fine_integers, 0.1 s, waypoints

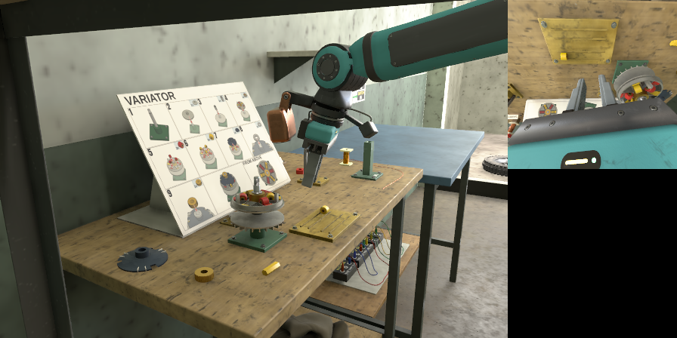R 478 -252 104, 24 -7 -97, 19 98 -2, 24. Camera 455 563 344, 16 -95 -26, -99 -16 -2
47789,-25233,10391,2691,28784,-679,2437

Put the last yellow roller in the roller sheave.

43826,-29526,6591,5543,26850,-1196,2437
